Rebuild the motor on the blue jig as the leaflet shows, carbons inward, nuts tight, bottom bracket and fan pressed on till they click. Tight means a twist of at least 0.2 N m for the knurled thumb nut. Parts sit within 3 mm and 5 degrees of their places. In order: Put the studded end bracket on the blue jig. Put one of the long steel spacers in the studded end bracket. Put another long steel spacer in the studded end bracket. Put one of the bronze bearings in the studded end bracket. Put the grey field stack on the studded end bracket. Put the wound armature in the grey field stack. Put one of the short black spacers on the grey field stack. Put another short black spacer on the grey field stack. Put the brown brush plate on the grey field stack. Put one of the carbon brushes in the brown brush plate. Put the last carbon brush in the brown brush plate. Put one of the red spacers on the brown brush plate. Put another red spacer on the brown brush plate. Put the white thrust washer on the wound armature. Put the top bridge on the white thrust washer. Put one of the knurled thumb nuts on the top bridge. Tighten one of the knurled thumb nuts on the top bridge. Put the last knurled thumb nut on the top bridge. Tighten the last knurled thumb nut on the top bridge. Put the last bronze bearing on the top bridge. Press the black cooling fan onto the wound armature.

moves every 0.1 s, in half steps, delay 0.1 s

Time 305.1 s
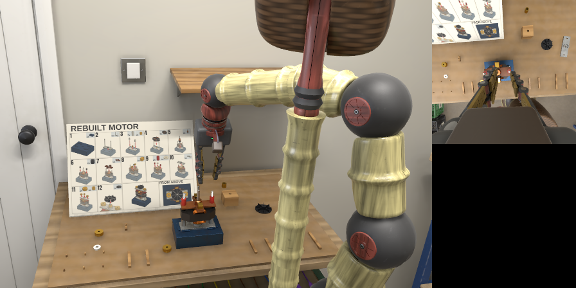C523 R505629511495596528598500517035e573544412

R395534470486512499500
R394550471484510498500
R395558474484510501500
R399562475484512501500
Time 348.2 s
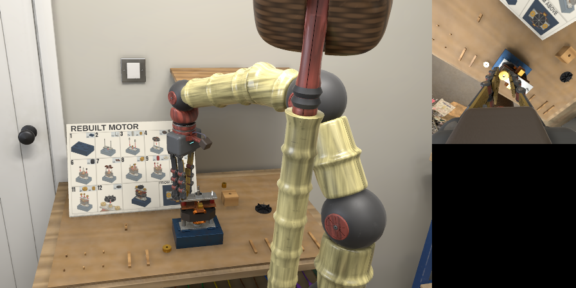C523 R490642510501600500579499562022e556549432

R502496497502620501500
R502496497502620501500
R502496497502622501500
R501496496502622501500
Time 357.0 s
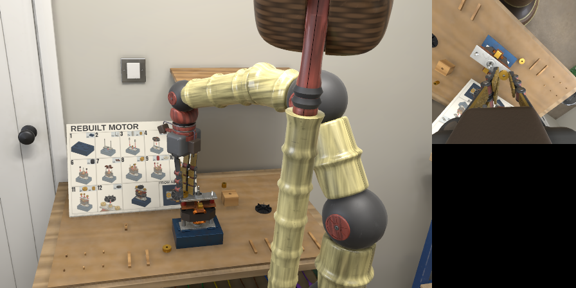C523 R490642510501600501440501420023e556549432

hold
hold
hold
hold
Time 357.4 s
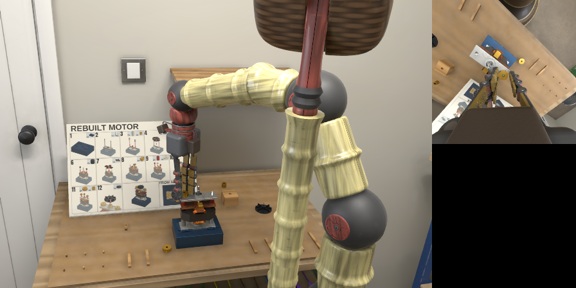C523 R490642510501600500441501420031e555549432

R506498499500492503500
R506496499499452502500
R506494499500408500500
R503496500500386500500
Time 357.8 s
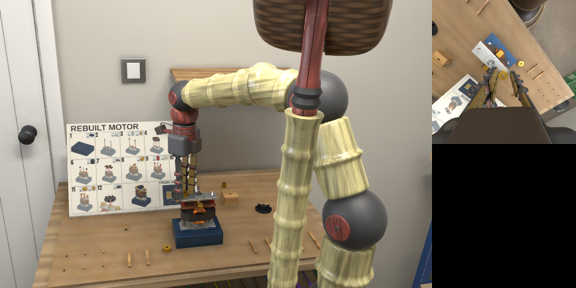C523 R490642510501600501472501404031e556549432

R503498500498380499500
R503498500498380499500
R503496500498382499500
R504496498500382500500
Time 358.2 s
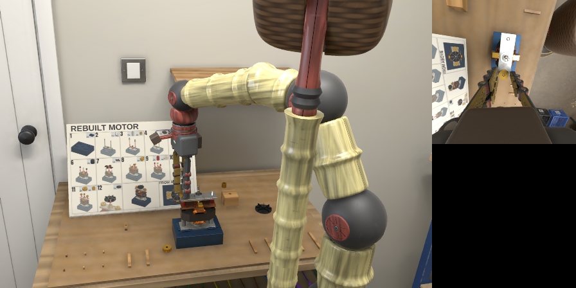C523 R490642510501600500547500412031e556549432

R504496498500380500500
R503498500498380499500
R502498501498382499500
R503498502498382499500
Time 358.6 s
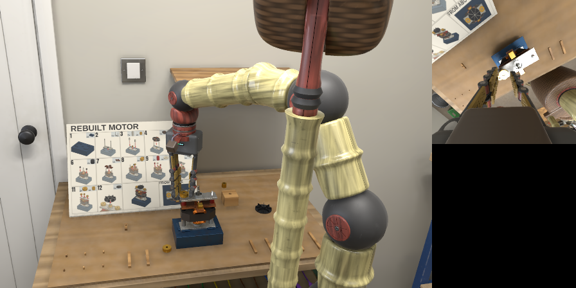C523 R490642510501600501598499481031e556549432

R504496501498382499500
R503496500498382499500
R501496498499380502500
R501496498499380502500
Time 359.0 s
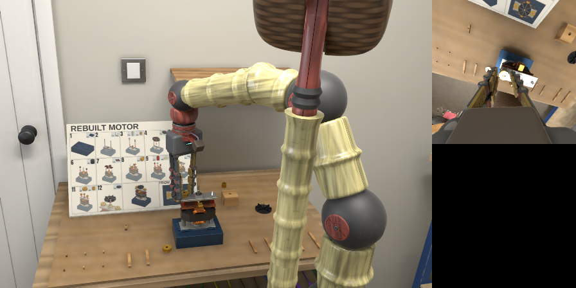C523 R490642510501600501577499564031e556549432

R503496500500382500500
R503498500498382499500
R501498498498380499500
R501496498500380500500
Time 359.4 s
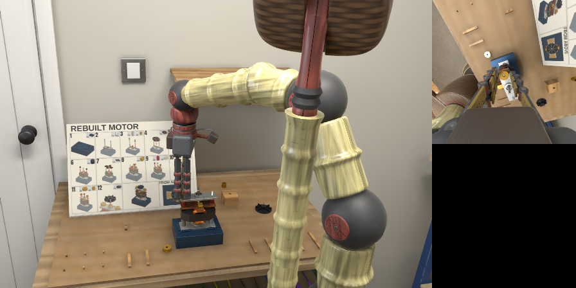C523 R490642510501600500487500599031e555549432

R501496498500382500500
R502496497500382500500
R501498498498382499500
R503496500498382499500
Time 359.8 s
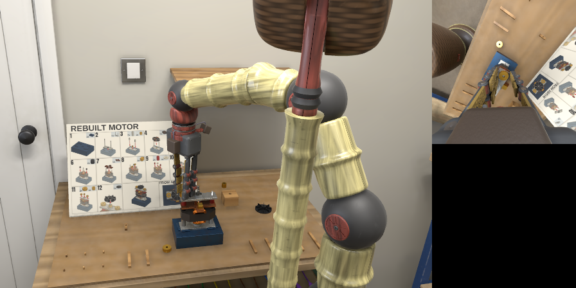C523 R490642510501600501421500562031e556549432

R503496500500380500500
R504496498499380502500
R504496495500390500484
R504498498500432500500
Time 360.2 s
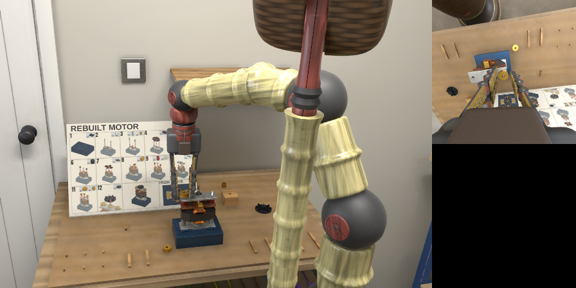C523 R490642510501600500402501478031e556549432

R503498500500474500500
hold
hold
hold
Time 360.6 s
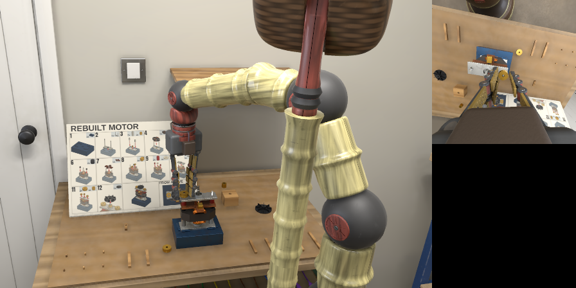C523 R490642510501600501409501459025e556549432

hold
hold
hold
hold
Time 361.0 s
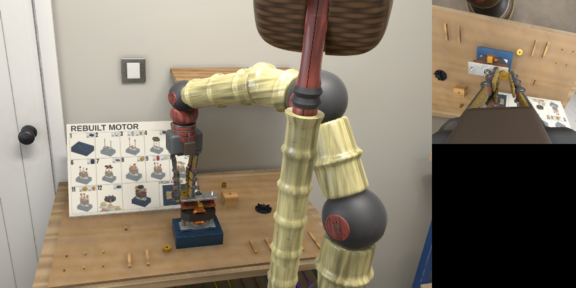C523 R490642510501600501409501459023e556549432

R500496497500508500500
R500496497500550500500
R500496497502594501500
R501496498502616501500
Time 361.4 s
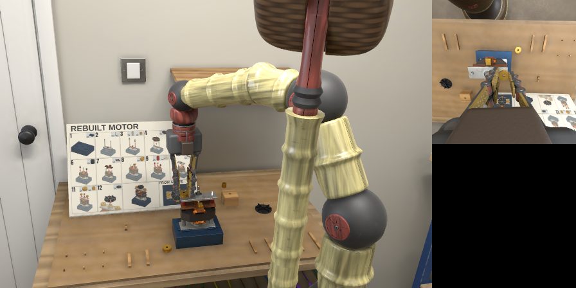C523 R490642510501600501402501482023e555549432

R501496498502620501500
R501496498500620503500
R501496498500620503500
R501496498502622501500
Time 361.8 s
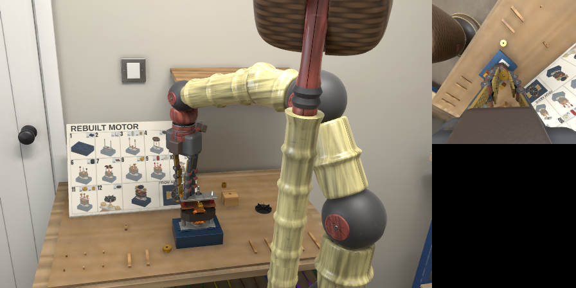C523 R490642510501600501423501564023e555549432

R501496498502622501500
R501496498503620502500
R501496498503620502500
R501496498503622502500
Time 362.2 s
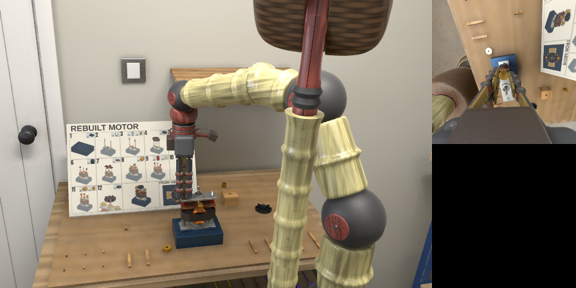C523 R490642510502600501502499600023e555549432

R502496497500622503500
R502496497502620501500
R502496497502620501490
R502496497502620501500
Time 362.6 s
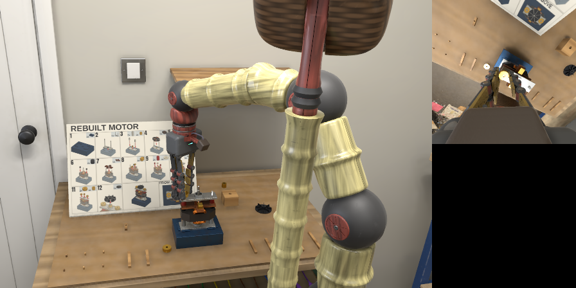C523 R490642510501600500579499562023e555549432

R502496497502622501500
R502496497502622501500
R502496497502620501500
R501496496502620501500
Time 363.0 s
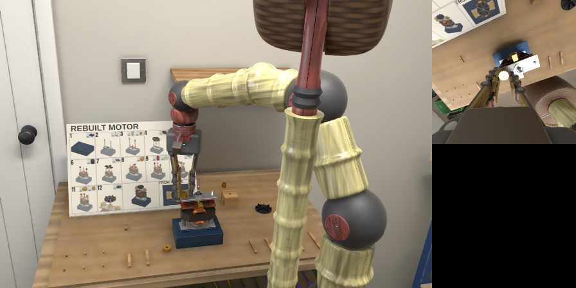C523 R490642510501600500594499467022e556549432

R501496496502620501500
R501496496502622501500
R501496496502622501500
R501496496503620502500
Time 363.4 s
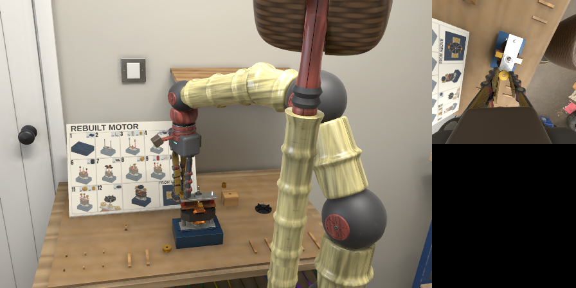C523 R490642510502600500544500410022e555549432

R501496496503620502500
R500496497502622501500
R500496497500614503500
R501496496500574503500
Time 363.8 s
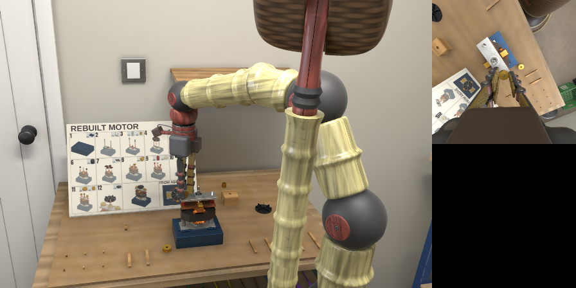C523 R490642510501600501460501409023e555549432

hold
R502496494
hold
R502496494498504499510
R502496494498504499508
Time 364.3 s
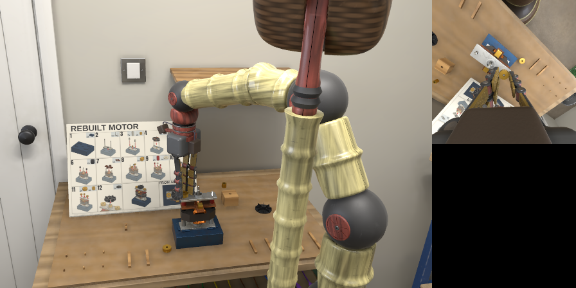C523 R490642510501600501442501419023e556549431

hold
hold
hold
hold
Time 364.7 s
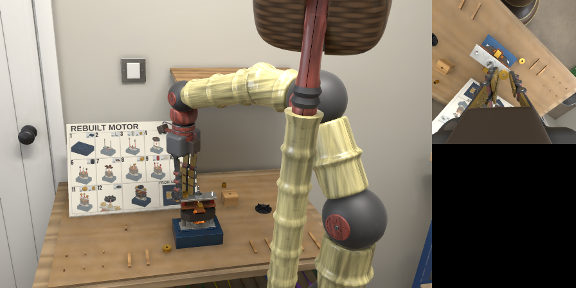C523 R490642510501600501441501419028e556549432

R503498502499494502500
R504496501499456502500
R504494501500414500500
R504496498500396500500
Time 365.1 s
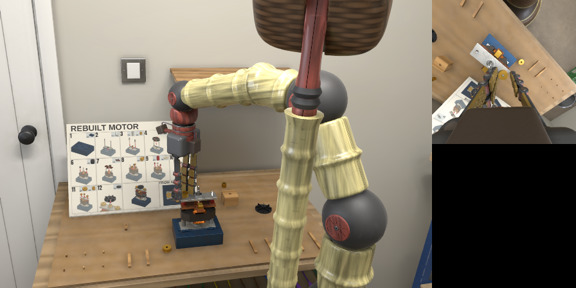C523 R490642510501600500460501408031e556549432

R504498498498392499500
R503498500498392499500
R503496500500392500500
R503496500500392500500
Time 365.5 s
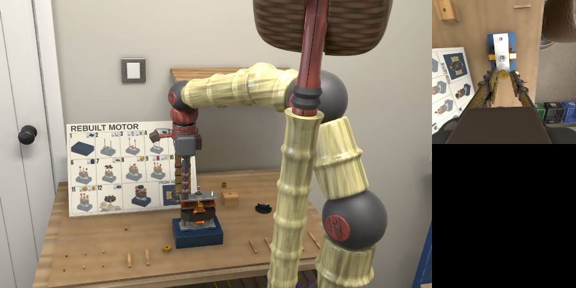C523 R490642510501600500529500404031e556549432

R504496498498392499500
R503496500498392499500
R504496501498392499500
R504496501500390500500
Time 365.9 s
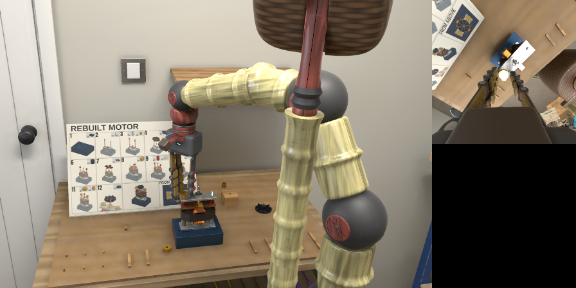C523 R490642510501600501589499455031e556549432

R503498500499398502500
R503500500498436499500
R503504500
R501504498
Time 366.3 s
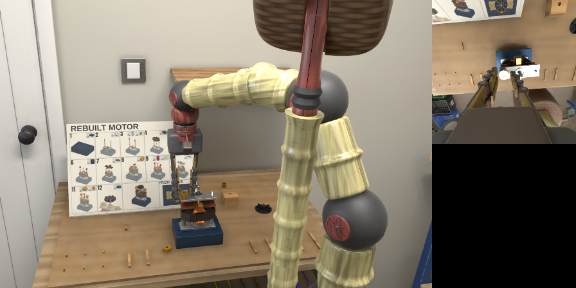C523 R490642510501600500598499522031e555549432

R503502500502500501484
R503498500
hold
hold
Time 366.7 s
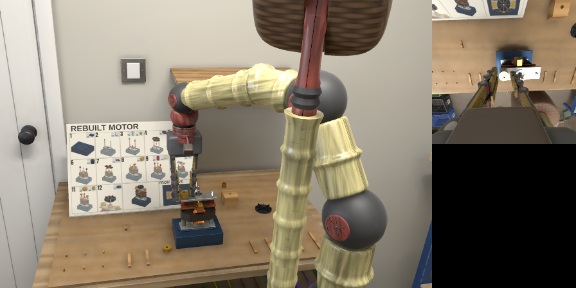C523 R490643510501600501597499522031e556549432

hold
hold
hold
hold
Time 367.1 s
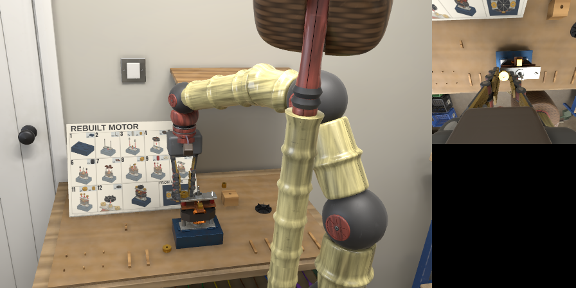C523 R490643510501600501597499522023e556549432

R501496498499504502490
R501496498499524502500
R501496498500548500500
R502496497500568500500
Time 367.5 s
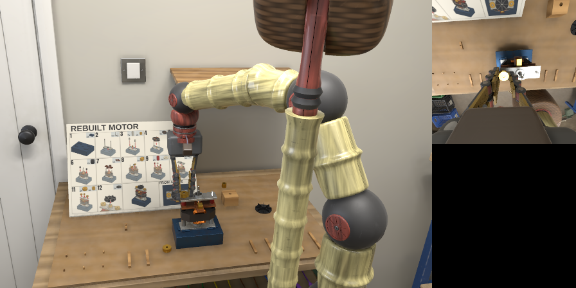C523 R490643510501600500599499511023e555549432

R502496497502580501500
R504496498502586501500
R502496497502586501500
R503496500502580501500
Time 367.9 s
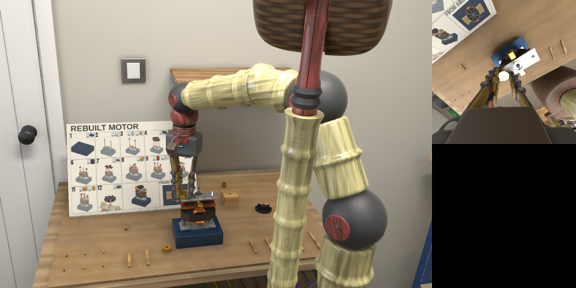C523 R490643510501600501593499462023e556549432

R502496497499572502500
R502496497500562500500
R502496497500552500500
R504496498502540501500
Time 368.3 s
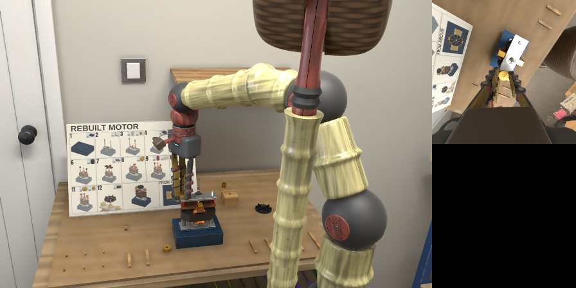C523 R490643510501600500561500421023e555549432

R502496497500530503500
R502496497500520500500
R504496498498512499500
R504496498500506500500
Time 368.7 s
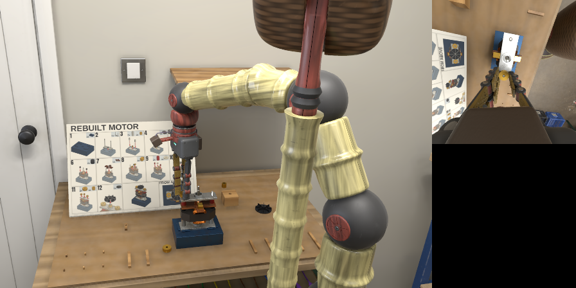C523 R490643510501600501541501409023e556549432

hold
R504496498500502500500
hold
R504496498500502500500
R504496498500508500500
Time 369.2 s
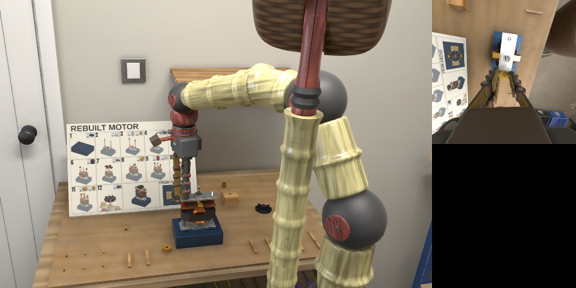C523 R490643510501600501539501408023e556549432

R504496498500514500500
R504496498500512500500
hold
hold
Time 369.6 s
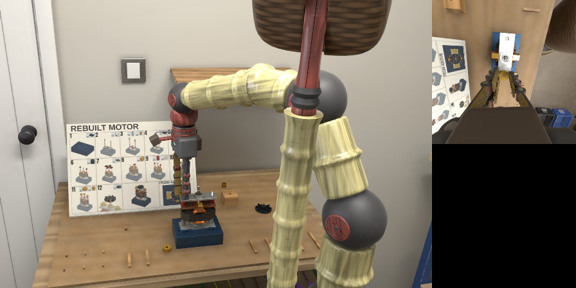C523 R490643510501600501533501406023e556549432

R504496498499510502500
R504496498499516502500
R505496496500512500500
hold
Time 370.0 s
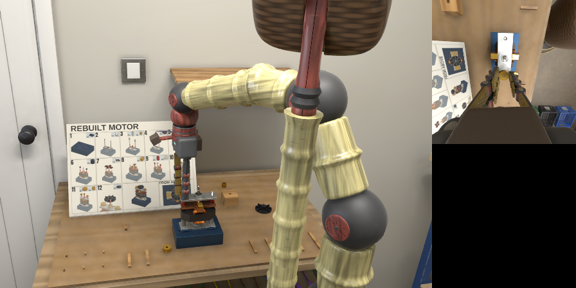C523 R490643510500600501527501404023e556549432

R502496497
hold
R502496497500500500510
R502496497500500500508
hold
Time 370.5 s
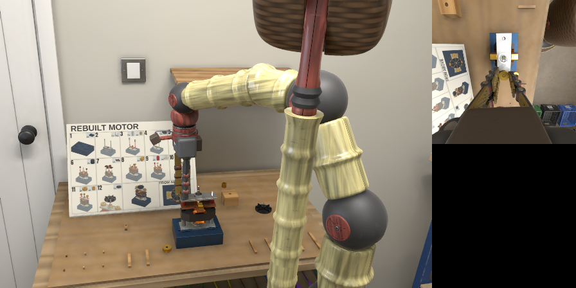C523 R490643510501600501525501403022e556549432

hold
hold
hold
hold
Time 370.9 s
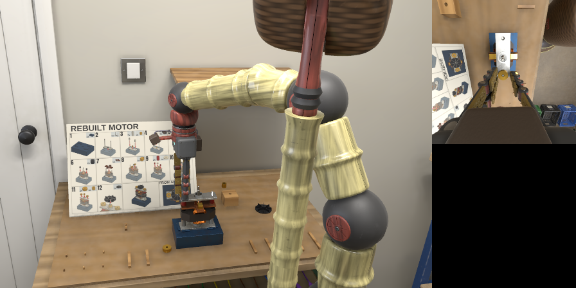C523 R490643510501600501525501403031e556549432

R503492500
R503488500500492500500
R503490500500450500500
R504494498498406499500
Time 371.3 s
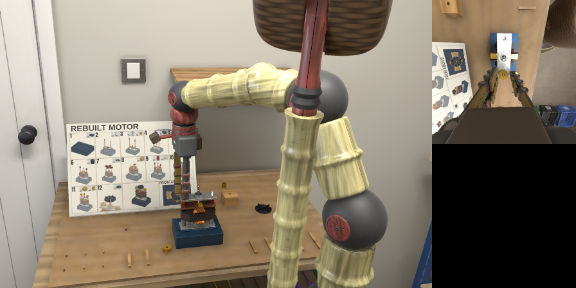C523 R490642510501600501532501405030e556549432

R504496498498386499500
R504498501498382499500
R504498501498382499500
R503498500498382499500
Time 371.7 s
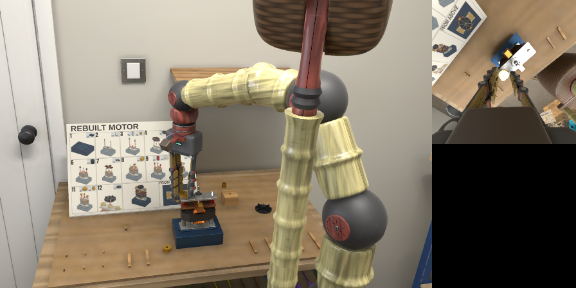C523 R490642510501600501592499460030e556549432

R503496500499380502500
R503496500499380502500
R503496500498382499500
R501498498498382499500
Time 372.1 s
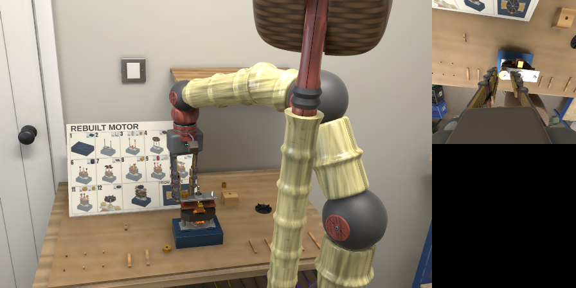C523 R490642510500600500589499547030e556549432

R500498500500382500500
R503496500500382500500
R503496500500380500500
R503496500498380499500
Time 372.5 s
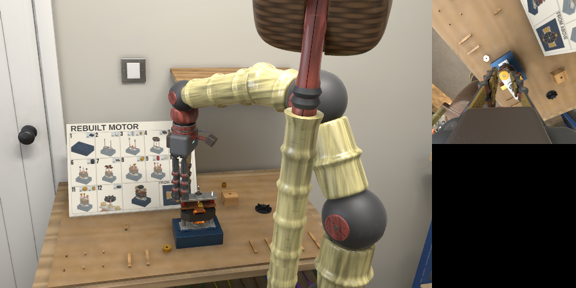C523 R490642510501600501509499600030e556549432

R501496498498382499500
R501496498500382500500
R501498498500382500500
R502496497500382500500
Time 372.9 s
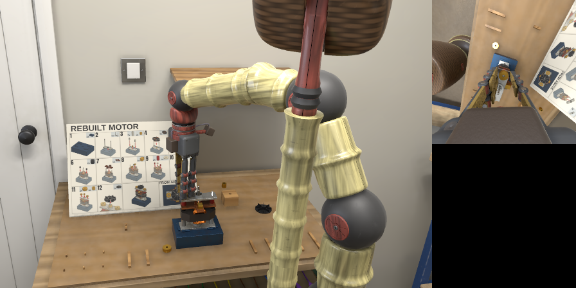C523 R490642510501600501429500570030e556549432

R501496498498380499500
R503496500498380499500
R504498498498382499500
R504498498499390502484
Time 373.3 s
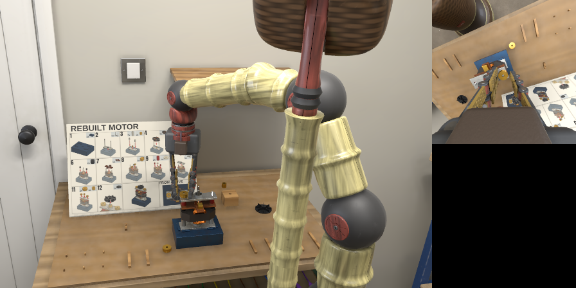C523 R490642510501600501400501499030e555549432

R504496498499430502500
hold
hold
R501498498500500500500
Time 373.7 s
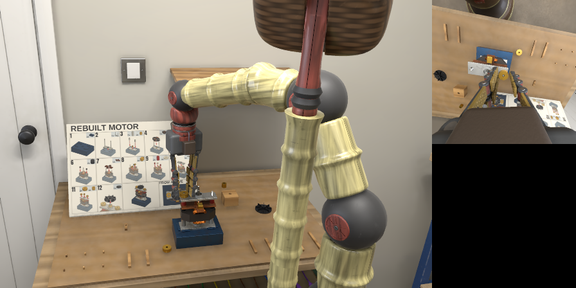C523 R490642510501600500409501459025e556549432

hold
hold
hold
R500498497500508500500
